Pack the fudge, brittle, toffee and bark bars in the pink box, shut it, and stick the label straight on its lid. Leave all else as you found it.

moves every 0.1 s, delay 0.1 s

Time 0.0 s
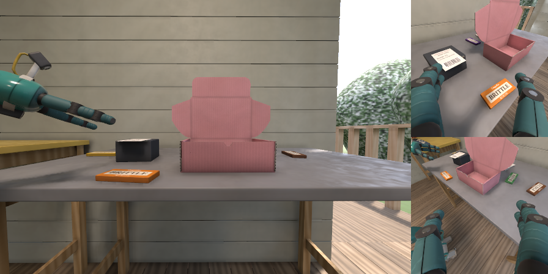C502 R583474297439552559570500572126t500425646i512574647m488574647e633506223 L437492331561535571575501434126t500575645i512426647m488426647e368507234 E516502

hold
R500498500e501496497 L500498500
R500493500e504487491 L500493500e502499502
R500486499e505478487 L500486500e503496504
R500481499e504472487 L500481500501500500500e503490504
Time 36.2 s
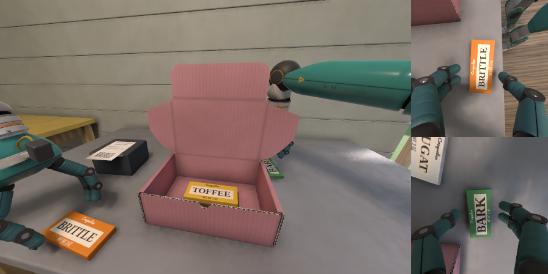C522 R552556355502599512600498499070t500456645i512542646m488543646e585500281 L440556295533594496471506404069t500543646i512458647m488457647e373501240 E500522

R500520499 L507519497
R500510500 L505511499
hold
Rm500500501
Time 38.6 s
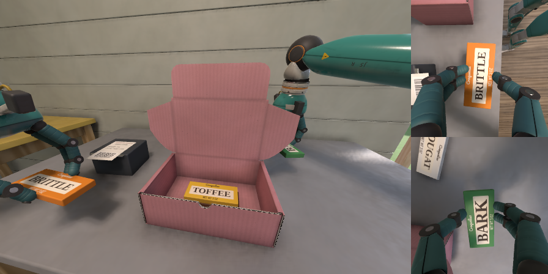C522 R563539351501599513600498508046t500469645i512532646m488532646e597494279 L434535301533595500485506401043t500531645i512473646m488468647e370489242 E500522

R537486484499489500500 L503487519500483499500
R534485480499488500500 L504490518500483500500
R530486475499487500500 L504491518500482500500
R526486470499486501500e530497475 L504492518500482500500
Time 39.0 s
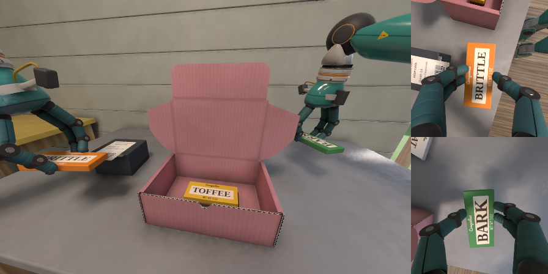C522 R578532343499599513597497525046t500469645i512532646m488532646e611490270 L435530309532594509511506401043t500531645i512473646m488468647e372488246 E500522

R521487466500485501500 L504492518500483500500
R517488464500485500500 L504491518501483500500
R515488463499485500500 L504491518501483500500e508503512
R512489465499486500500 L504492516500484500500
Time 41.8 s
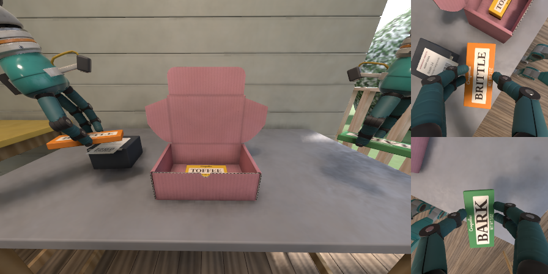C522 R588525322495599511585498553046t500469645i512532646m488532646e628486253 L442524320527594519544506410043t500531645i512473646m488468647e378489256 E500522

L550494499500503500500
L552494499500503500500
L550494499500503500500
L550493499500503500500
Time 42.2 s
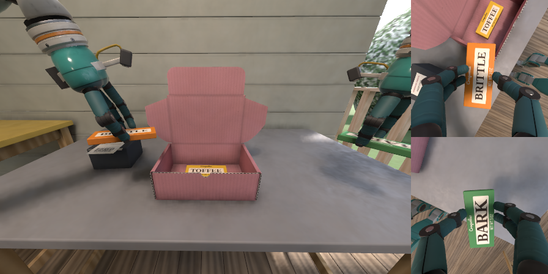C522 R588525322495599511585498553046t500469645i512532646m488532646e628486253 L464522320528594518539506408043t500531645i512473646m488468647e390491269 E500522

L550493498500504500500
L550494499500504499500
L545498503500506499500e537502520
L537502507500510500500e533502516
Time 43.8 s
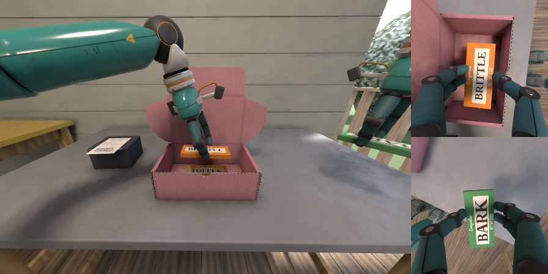C522 R588525322495599511585498553046t500469645i512532646m488532646e628486253 L501538329533594505501505400043t500531645i512473646m488468647e422496284 E500522

L500524515500502500500
L500530512
L500528507501501500500
L500524502
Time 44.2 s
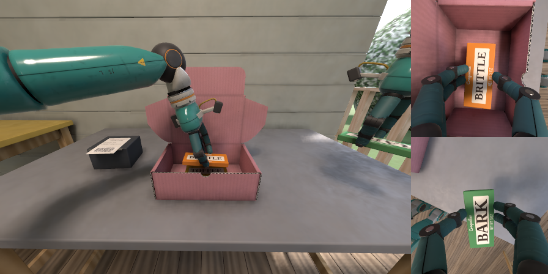C522 R588525322495599511585498553046t500469645i512532646m488532646e628486253 L501549334533594505498505400043t500531645i512473646m488468647e425500283 E500522

L500517500500500500500
L500509500
L499503500
hold
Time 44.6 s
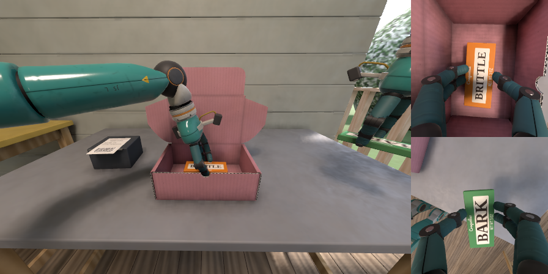C522 R588525322495599511585498553046t500469645i512532646m488532646e628486253 L501553334533594505498506400043t500531645i512473646m488468647e425502282 E500522

hold
R478501500500493500500 Lt500480494i500515496m500519494
R455502500500486500500 L499501500t500493499i500505499m500507499
R446502501500483500500e482500525 Lt500501500i500499500m500499500
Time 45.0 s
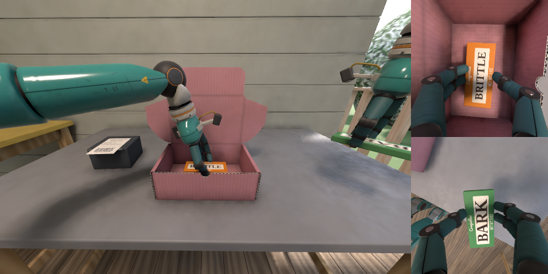C522 R581525322494599511581498559046t500469645i512532646m488532646e626487255 L501553334533594505498506400044t500531645i512473646m488468647e425502282 E500522

R447502501500483500500e480498525 L499498500t500502500i500498500m500498500
R447502500500483500500 L500484500t500503500i500496501m500497500e501495502
R448502500500483500500 L499467499t500504500i500495501m500496500e499488504
R448503500500482501500 L495459495500498500500t500504500i500492500e492484504
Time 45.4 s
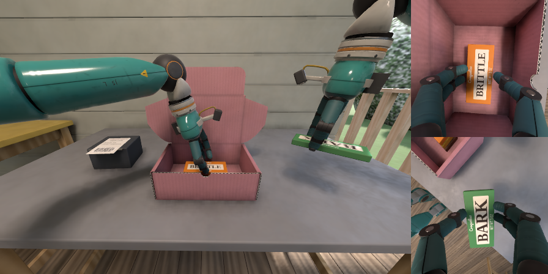C522 R555527322492599509560498580046t500469645i512532646m488532646e613489269 L500546334533594505498506400051t500535645i512470646m488465647e425499283 E500522

R447502500500483501500e470499525 L489460490500496500500i500493500e484485502
R447503500500483500500e469493525 L479471480500492500500e472494495
R449504501500483500500 L469482471500489500500t500501500
R450505504500483501500 L462488469500490498500
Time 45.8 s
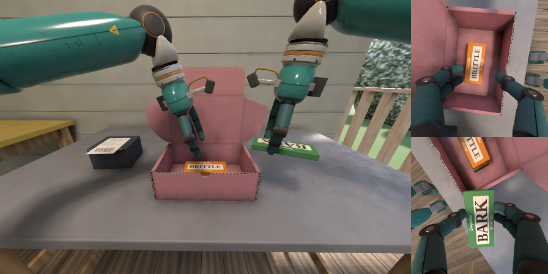C522 R531528322490599506537498593046t500469645i512532646m488532646e599488279 L492533326532594509510506401057t500538645i512463646m488463647e413496281 E500522

R451508507500484501500 L459489470500492497500
R453510511500484500500 L458489472500495496500t500501501
R455512513500484500500 L458489474501497496500
R458514515501485501500 L457490475501497496500
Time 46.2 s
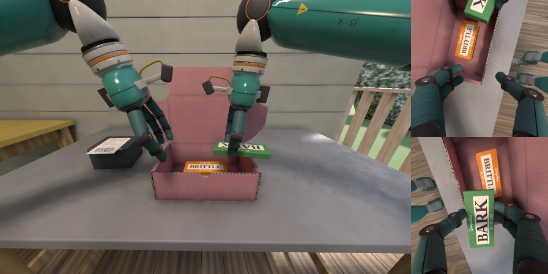C522 R511533326489599503513499599046t500469645i512532646m488532646e581488287 L474528313536592514519507402059t500539646i512463646m488463647e392496268 E500522

R463515515501486501500 L460490477501498496500
R477509510501491500500 L475494486500499497500e477498476
L492498495
L501500500
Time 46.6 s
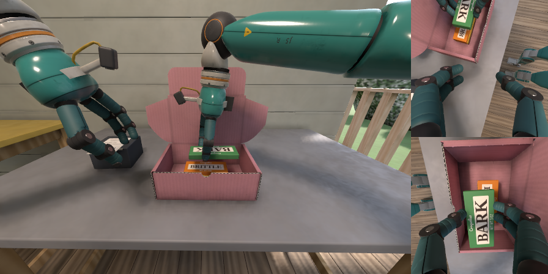C522 R500537330488599502499498600046t500469645i512532646m488532646e570488289 L463525307540590516522507403059t500539646i512463646m488463647e381495258 E500522

hold
hold
hold
R500500500
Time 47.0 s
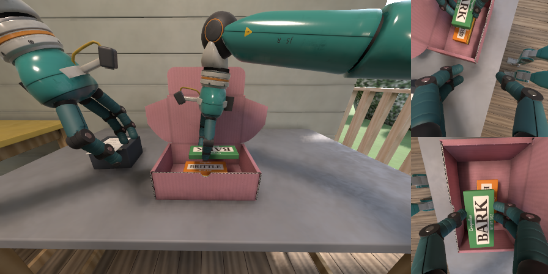C522 R500537330488599502499498600046t500469645i512532646m488532646e570488289 L463525307540591515522507403059t500539646i512463646m488463647e381494258 E500522

L499501500
hold
hold
hold
R495510507
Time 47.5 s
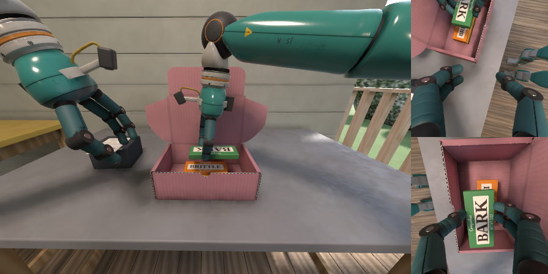C522 R500537330488599502499498600046t500469645i512532646m488532646e570488289 L463525307540591515522507403059t500539646i512463646m488463647e381495258 E500522

R491520513500501500500
R492524511 L500500501
R494523507
R498519503
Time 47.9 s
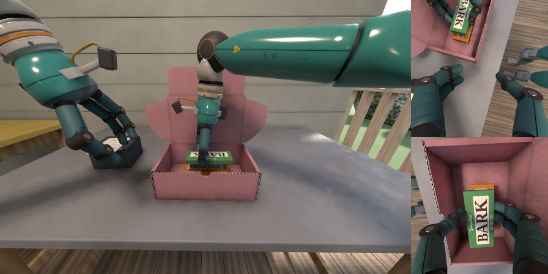C522 R497545334488599502500498600046t500469645i512532646m488532646e564491288 L463525307540591515522507403059t500539646i512463646m488463647e381494258 E500522

R499513501
R500507501
R500503500
hold
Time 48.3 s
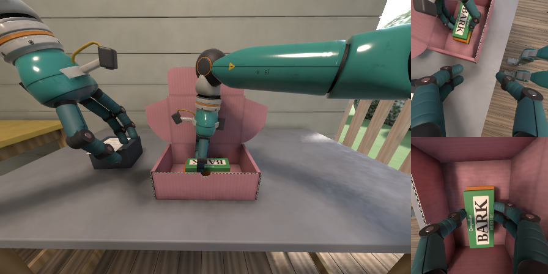C522 R497549335488599503500497600046t500469645i512532646m488532646e564493288 L463525307540591515522507403059t500539646i512463646m488463647e381494258 E500522

hold
Rt500521494i500481496m500484497 L499491507502500498500t500496500i500504500m500504500
R500501500t500507498i500493499m500495499 L499481515504500496500t500488500i500512500m500512500
Rt500499500i500501500m500501500 L499477518504501495500t500488500i500512500m500512500
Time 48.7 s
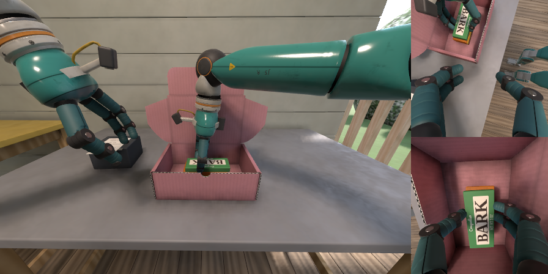C522 R497549335488599503500497600046t500469645i512532646m488532646e564493288 L463524308541590516522508403058t500538646i512464646m488463647e381494258 E500522

R500498500499500500500t500498500i500502500m500502500 L499478518504501494500t500488500i500512500m500513500
R500482499t500498500i500503500m500503500 L499478518504500494500t500492498i500505499m500506498
R502465498500501500500t500497500i500504500m500504500 L499478517504500495500t500497499i500502500m500504499
R511462489500504500500t500496500m500503500e518489501 L499477517504500495500t500493498i500505499m500506499
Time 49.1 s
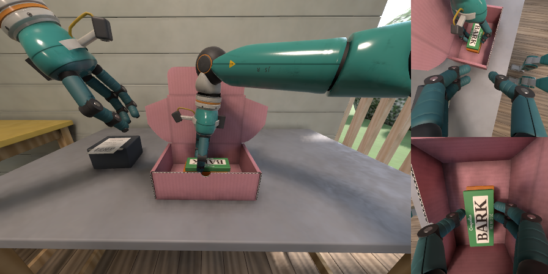C522 R497544334488599502500498600052t500466645i512534646m488535646e565489289 L462513317549585522522512403028t500523645i512477646m488478646e381491260 E500522

R522469478500508500500 L499479517504501495500t500486495i500511497m500511497
R531474475501511502500 L500479517504501495500t500499500i500501500m500501500
R536473479502510505500 L500478517504500495500t500505502m500497501
R536469492504506510500 L499479517504500495500
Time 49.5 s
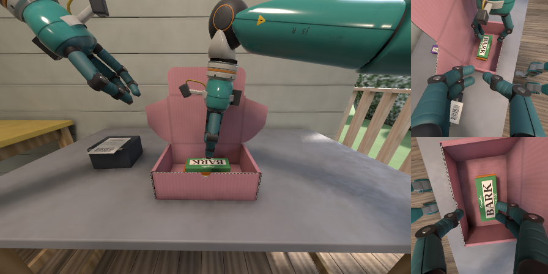C522 R507530326486599506513496599058t500462645i512537646m488537646e583488286 L462503325555579526522516404016t500516643i512482645m488483645e383489262 E500522

R532463505506503514500 L499479517504500495500i500498501m500497501
R530460513507501515500 L499478517504500495500
R529460515508499515500 L500479517504500495500
R528460516509499516500e530499482 L502480518504501495500
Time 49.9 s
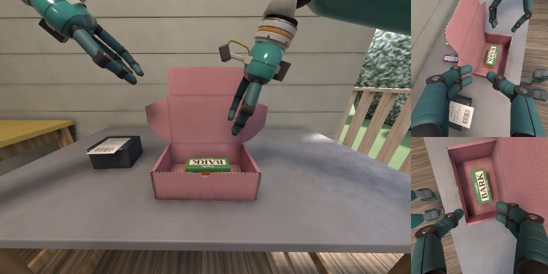C522 R521514329466593517518489598058t500462645i512537646m488537646e601485279 L461493333561573531524520405025t500522645i512479646m488479646e385487265 E500522

R528460516509499516500 L505483518503501496500
R528460516509499516500 L510487518503500496500
R526460517509500516500 L514491518
R516465521508500515500 L517496516501500498500
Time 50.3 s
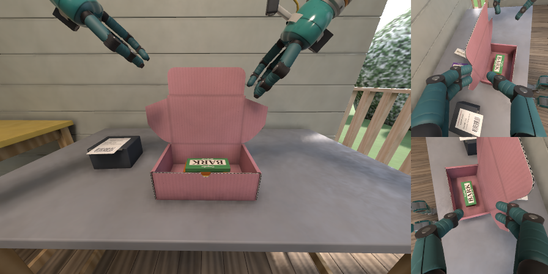C522 R533495336445579528521480596058t500462645i512537646m488537646e611485272 L465487341566568533524523406025t500522645i512479646m488479646e390485271 E500522

R502471525507499513500 L519500513501500499500
R483486525504500508500 L519503512
R471498522502500503500 L518502511
R478503513 L511503507
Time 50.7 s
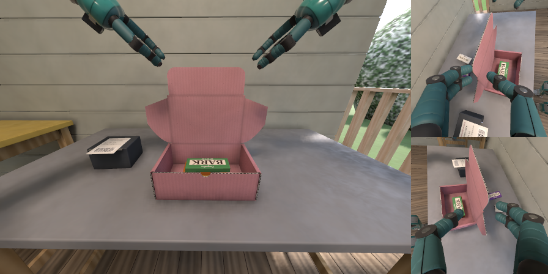C522 R530486347433567533523477594058t500462645i512537646m488537646e606485276 L473486347566567534524524406025t500522645i512479646m488479646e397485276 E500522

hold
hold
hold
L500500500
